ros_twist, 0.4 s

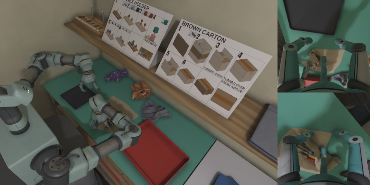R 394 31 24, 0 0 -100, -16 99 0, 60, tips 0 -38 146, 33 19 146, -33 19 146. L 498 277 120, 0 0 -100, 76 65 0, 70, tips 0 42 147, 37 -21 147, -37 -21 146. Base. Camera 47 -579 1043, 53 46 -71, 70 -71 6

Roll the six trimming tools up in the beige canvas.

right_twist: {linear: {x: 0.001, y: -0.001, z: -0.017}, angular: {x: 0.00, y: 0.00, z: 0.00}}
right_gripper: {position: 0.064}
right_thumb: {thumb_x: 0.000, thumb_y: -0.005, thumb_z: 0.000}
right_index: {index_x: 0.003, index_y: 0.003, index_z: 0.000}
right_middle: {middle_x: -0.005, middle_y: 0.004, middle_z: 0.001}
left_twist: {linear: {x: 0.000, y: 0.000, z: 0.000}, angular: {x: 0.00, y: 0.00, z: 0.00}}
left_gripper: {position: 0.070}
left_thumb: {thumb_x: 0.000, thumb_y: 0.000, thumb_z: 0.000}
left_index: {index_x: 0.000, index_y: 0.000, index_z: 0.000}
left_middle: {middle_x: 0.000, middle_y: 0.000, middle_z: 0.000}
cmd_vel: {linear: {x: 0.000, y: 0.000}, angular: {z: 0.000}}
